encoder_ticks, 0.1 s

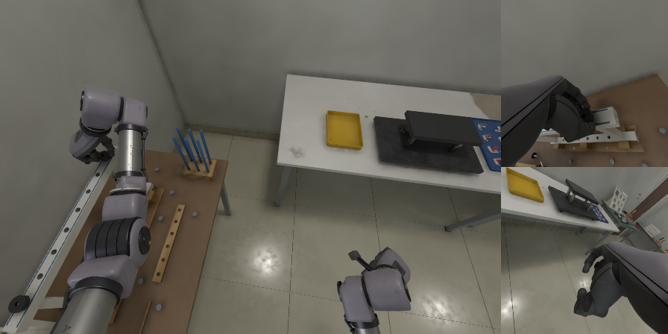R joints -29 5 131 -29 -87 66, 262 -379 205, 0 0 -100, 42 -91 0, 17, tips 15 24 109, 23 69 110, 5 44 74, -11 40 66, -27 37 60. L joints 55 2 48 -36 -104 86, 642 395 362, 0 -1 -100, 11 -99 1, 25, tips 16 -27 124, 22 -65 125, 5 -68 125, -11 -40 62, -27 -37 56. Torso joints 546. Base. Head -6 60. Camera 226 -7 923, 50 -6 -87, -11 -99 0
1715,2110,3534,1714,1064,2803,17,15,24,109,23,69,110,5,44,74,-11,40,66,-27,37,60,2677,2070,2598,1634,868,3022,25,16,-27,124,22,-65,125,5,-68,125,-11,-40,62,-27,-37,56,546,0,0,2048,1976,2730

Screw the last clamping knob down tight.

1715,2109,3534,1713,1065,2803,17,15,24,109,23,68,110,5,44,74,-11,40,66,-27,37,60,2567,2087,2821,1693,956,2719,10,17,-50,116,21,-54,121,5,-56,120,-11,-40,59,-27,-37,55,546,0,0,2048,1976,2730
